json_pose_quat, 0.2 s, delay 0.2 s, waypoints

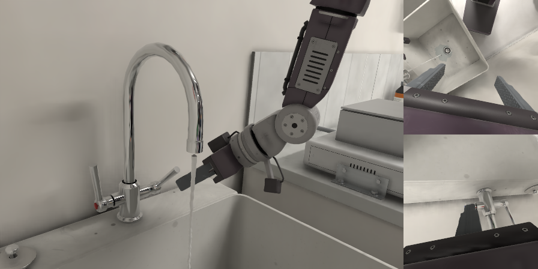R 572 -446 396, 72 -31 -62, 40 92 1, 0. L 406 -26 738, 0 0 -100, 0 100 0, 110. Camera 526 157 680, 3 -96 -29, -100 -4 5
{"right": {"position": [0.572, -0.446, 0.396], "rotation": [0.427, 0.187, 0.881, -0.085], "gripper": 0.000}, "left": {"position": [0.406, -0.026, 0.738], "rotation": [0.001, 0.000, -1.000, 0.000], "gripper": 0.110}}

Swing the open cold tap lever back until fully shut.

{"right": {"position": [0.586, -0.460, 0.414], "rotation": [0.426, 0.185, 0.882, -0.081]}, "left": {"position": [0.407, -0.027, 0.738], "rotation": [0.000, 0.000, -1.000, 0.000]}}
